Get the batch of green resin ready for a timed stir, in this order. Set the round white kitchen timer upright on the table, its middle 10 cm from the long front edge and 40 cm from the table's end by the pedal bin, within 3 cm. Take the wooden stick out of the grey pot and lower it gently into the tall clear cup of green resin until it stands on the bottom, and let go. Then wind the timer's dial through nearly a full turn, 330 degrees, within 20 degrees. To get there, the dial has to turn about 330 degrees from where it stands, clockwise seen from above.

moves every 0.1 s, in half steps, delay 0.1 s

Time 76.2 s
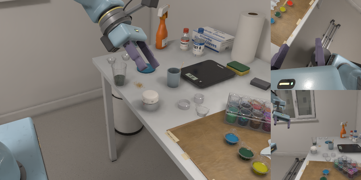C534 R505561359552566446463460416072e433474345

hold
R500510510502496500500
R502526527506490501500
R505546550508484500500
R507562569512478501500
R506574581516472502500
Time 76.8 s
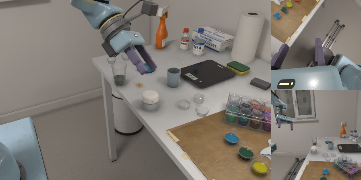C534 R506569367557568454471464411072e436475349

R506576583516472500500
R505580585516472500500
R507580588516470502500
R507578588518468502500
R505576585518470500500
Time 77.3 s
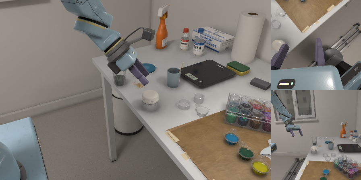C534 R508592392565574484499480402072e448483369

R505578585516470500500
R504580589516470500500
R505574585516472500500
R505576587518470502500
R505564575516474502500
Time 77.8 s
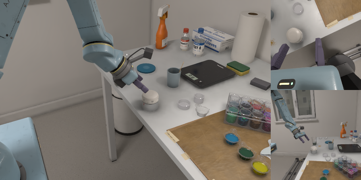C534 R508613415565575513525495403072e461498385

R504546554512482501500
R501526533506488499500
R501512513502494498500
hold
hold
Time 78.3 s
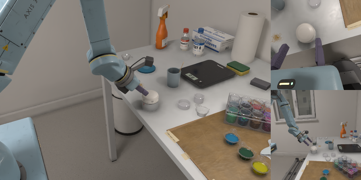C534 R509620423563574523534500406072e467504388

R502500500
R507514504
R513530505
R521546507
R525552506
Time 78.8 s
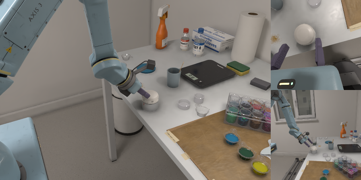C534 R511626424563574523534500406072e471510391

R527550508
R526544510
R522532511
R516522512
R508512508
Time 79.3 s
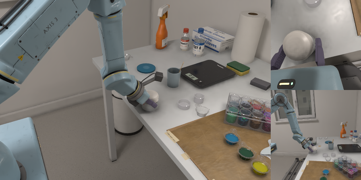C534 R517636426563574523534500406072e477519394

hold
hold
R500498500500500500481
hold
hold
hold
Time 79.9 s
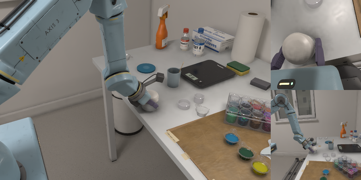C534 R518637427563574523534500406062e478520395

hold
hold
R500498500500500500490
R500484500
R500466500
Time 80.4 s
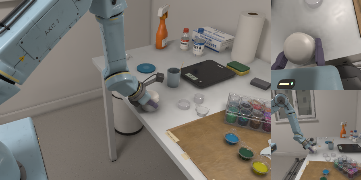C534 R518637427563575522534500406061e477519394

R498458500
R498460500
R500476500
hold
hold
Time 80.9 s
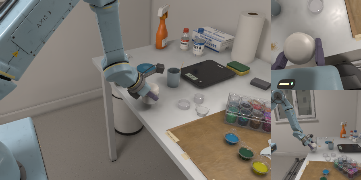C534 R518628427563575523534500406061e474513392

hold
R500488518502498500500
R499478539502494500500
R499474567500484500500
R500478588500474500500
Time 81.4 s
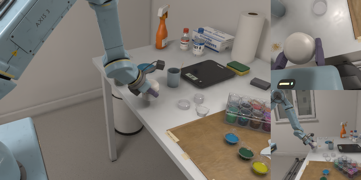C534 R518626431562574524536500407061e472512392

R501488595500468500500
R500498590500466500500
R498518582500468500500
R498536569500470500500
R499552541502482500500
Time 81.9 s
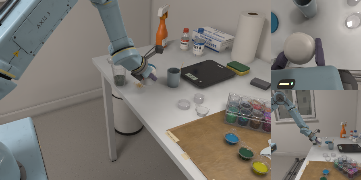C534 R518625455553575540560500420061e471517397

R501558513502492500500
R500546500
R500528498
R498510500
R498504500
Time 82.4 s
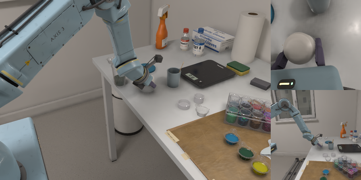C534 R518637460550574545567500426061e479528399

hold
hold
R500504498500500500511
hold
hold
hold
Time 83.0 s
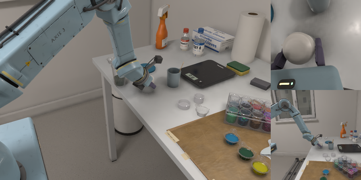C534 R518637460550574545567500426072e479528399

R500488498
R503468495
R513442495502498502494
R527420498503494505500
R549418503508488510480e534460432
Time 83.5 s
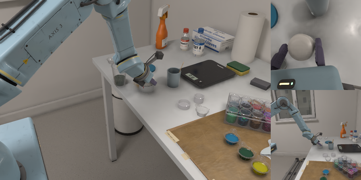C534 R520629459548574546568502427069e478520394

R574430507513482515500e571488412
R593444505514480518471e581512414
R593446507515480516500
R585448507515482514500
R565464505512486511500
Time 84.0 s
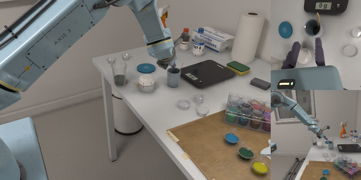C534 R541610461530573562577519440030e494521376

R540478503506490508500
hold
hold
hold
hold
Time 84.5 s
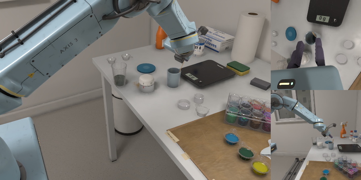C534 R548607462522572566580525445030e497523374

R502514511
R503528521500500500490
R503540531
R505540532
R505536530
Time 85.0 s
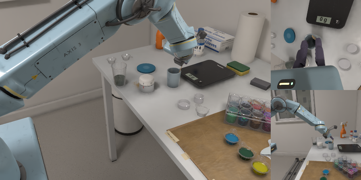C534 R549614467522572566580526445020e498531379

R505526524500500500480
R496512519
R489502512
R490496506
hold
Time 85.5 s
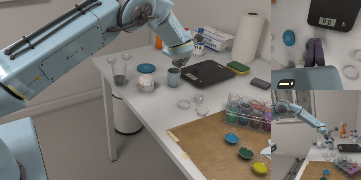C534 R548617472522572566580526445001e497534384

hold
hold
R500480500
R498456502
R496426501
R494410501500500498500
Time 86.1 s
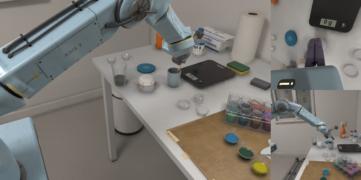C534 R547613472522572566580525445001e495531384

R472412504499500496500
R445428508496500491500
R421460513495500487500
R407484514493500484500
R398496514491498484500
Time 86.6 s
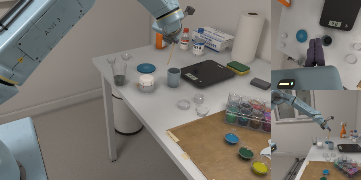C534 R534593474528571564582518445001e477511386

R396498513492498482500
R396498513492500482500
R398498514492500482500
R396496515492500482500
R398496514493500484500e394482533
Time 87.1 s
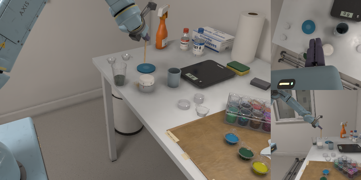C534 R506592477539570559584499445001e453502395

R398496514493500484500e395486527
R403496511493500484500e402492523
R422498509493500486500e420496517
R447500506494500490500e442500511
R472500504e468502507
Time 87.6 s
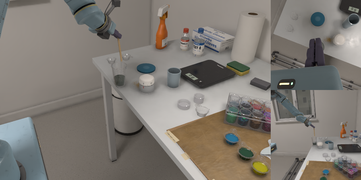C534 R483591480548568555583485446001e432499399

Re489502502
hold
hold
R500518500502500498500
R502540498
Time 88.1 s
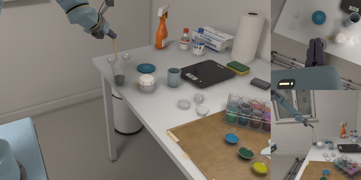C534 R479592480550567555583483446001e430500400

R504556499502498498500
R502564498502498498500
R502566500
R500562500502500500500
R500548500
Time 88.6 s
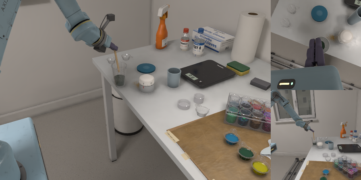C534 R480608480550566556583483446001e440509406

R500536500
R500530500
R500524500
R500520500
R500516500
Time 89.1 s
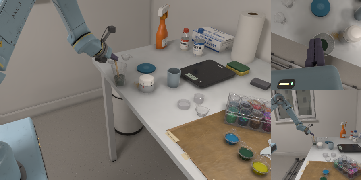C534 R480617480550565557583483446001e443514410

hold
hold
hold
hold
R500506500500500500516
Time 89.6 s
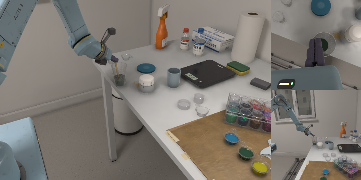C534 R480617480550565557583483446001e443514410

hold
hold
hold
R498488498
R497470495
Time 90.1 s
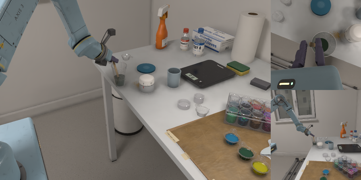C534 R480618480550565557583483446022e443515410

R496446491494496499500
R495426487487490495500
R505438487473476486509
R521476490454456477500e440488503
R532504493441442472515
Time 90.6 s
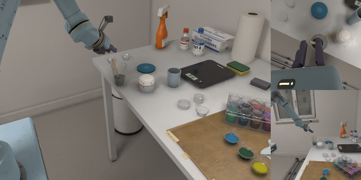C534 R480604477549568554586474456022e436505404

R532512493439434472500
R533510491442432474507
R535514490443430479500
R535512490445426481507e521522515
R535512490448424484500e526524514
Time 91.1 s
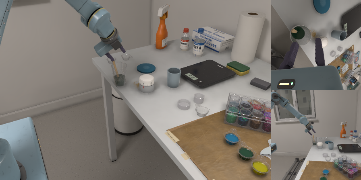C534 R489607475536585538576450542046e430511410

R530512493454424487508e535522510
R533512491455422492500e539524511
R533510491458418495515e545524508
R531512491462416497500e547528509
R528516492463416500500
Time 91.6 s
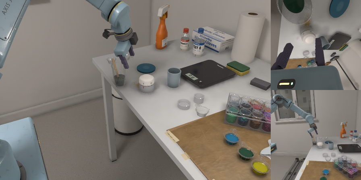C534 R497610473523595523524472593065e439516412

R524522493467416503500
R520530492470414507500
R516540493475414511500
R509542496479424512500
R503536497486444509500
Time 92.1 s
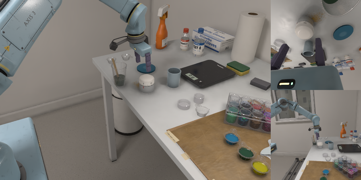C534 R504618470504600505441499581072e457528413

R498524498492464506500
R498510500
R500502500
hold
hold
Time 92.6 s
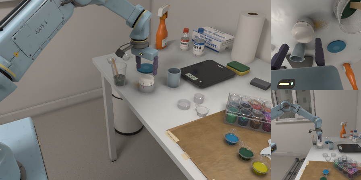C534 R504622470500600500424500565072e460531413

R500514500
R500528500
R500538498
R500538498
R502534498
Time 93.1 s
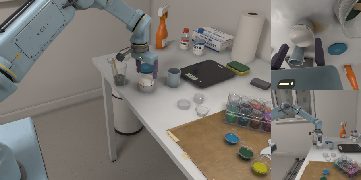C534 R504628470500600500425500566072e461535415

R505528497500500500481
R505514497
R503506497
hold
hold
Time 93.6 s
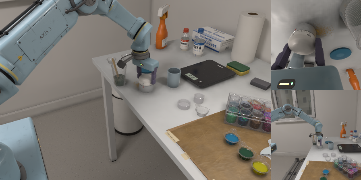C534 R505633469500600500425500566061e462537415

hold
R500500500
R500500500500500500490
hold
hold
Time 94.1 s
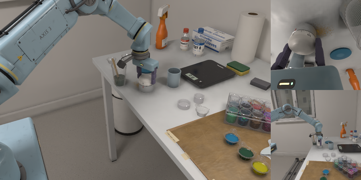C534 R505633469500600500425500566061e462537415

R502508502500508500500
R505516505500522500500
R508518508500544500500
R514518509500564500500
R521518509502584500500e483540523
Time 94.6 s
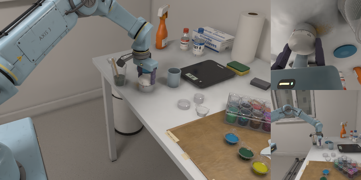C534 R506633470500600500442500582061e461540417

R525518508502596500500e475550529
R526518504502602500500e487544520
R527516500504602501500
R528516494504604501500
R527516488504606499500
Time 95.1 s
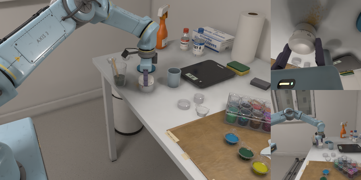C534 R513633471500600499529501596061e459549421

R524516483504608499500
R521518478504610499500
R516516475505608497500
R511516472503608497500
R504516472503608497500
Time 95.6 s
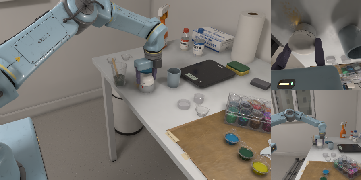C534 R518633466499600499596502527061e459549421

R498518471503608497500
R492516472501608496500
R485516474498608498500
R481516477498608498500
R475516482498608498500
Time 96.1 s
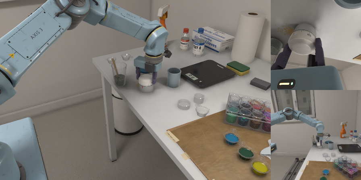C534 R517633459499600501581501441061e454546422

R474518486500606500500
R471516491500602500500
R472516498500600500500
R470516504500598502500
R472516508500598502500
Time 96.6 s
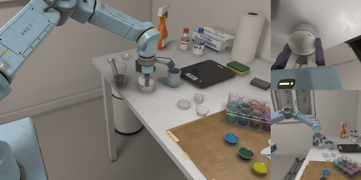C534 R510633456501600500488500401061e444544425

R473516512502596502500
R476516517502594502500
R479516520502592502500
R483516523502588502500
R486516526502590500500
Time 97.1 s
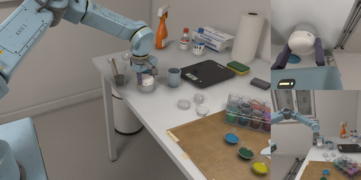C534 R505633459500600500420500439061e440545426

R490516526502592500500
R494516525502586502500e496532509
R499516524502582502500
R501514521502568500500
R501508515502546500500
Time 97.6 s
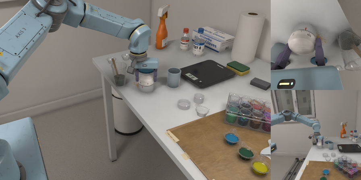C534 R503633465501600499403501522061e438551428

R500504508502524502500
R499502506
hold
hold
hold
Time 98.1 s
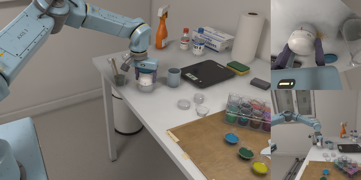C534 R504633467500600500407500537061e439551428

R500502500502500500511
hold
hold
hold
R500494502
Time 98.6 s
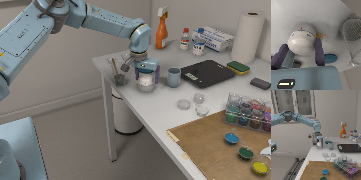C534 R503633467499600500407499537072e439551428

R495480503
R493460503
R494438501
R498426500
R500422500
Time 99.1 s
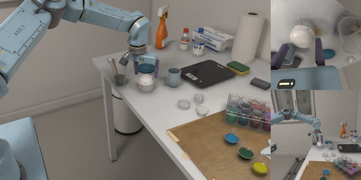C534 R502625467499600500407499537072e438545427

R500428500
R500446500
R500468500
R500486500
hold
